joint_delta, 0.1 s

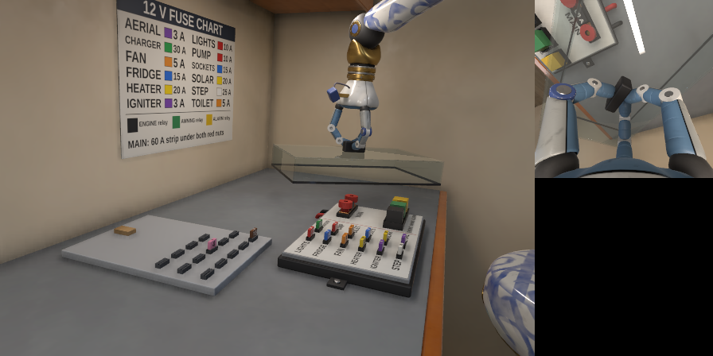R joints 6 28 -11 85 7 65 20, 557 -116 141, 4 1 -100, 79 -61 3, 10, tips 0 -21 132, 4 6 132, -8 6 131. Torso joints 504. Base. Camera 147 697 254, 61 -76 -21, -77 -63 5

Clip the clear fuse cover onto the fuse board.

R468429535601477469421490t500513492i486487485m514490487 B500500500
